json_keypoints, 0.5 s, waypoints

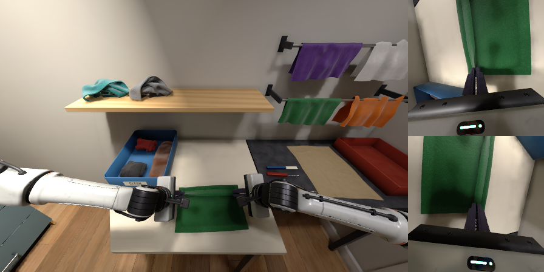R 465 -139 30, 50 24 -83, 85 3 52, 3. L 457 95 31, 52 -20 -83, -85 -3 -52, 4. Base. Head 0 38. Camera 156 0 577, 79 0 -61, 0 -100 0
{"right": {"points": [404.9, -167.4, 129.9, 455.4, -138.9, 24.3, 475.1, -138.2, 36.4]}, "left": {"points": [395.1, 119.3, 130.7, 447.1, 94.9, 24.7, 467.4, 95.7, 37.1]}, "base": [0.0, 0.0, 0.000], "head": [-0.002, 0.659]}

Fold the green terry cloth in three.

{"right": {"points": [403.8, -167.5, 128.0, 442.7, -139.5, 15.1, 486.1, -138.0, 42.0]}, "left": {"points": [393.7, 119.5, 128.4, 434.6, 94.5, 15.5, 477.8, 96.1, 42.2]}}
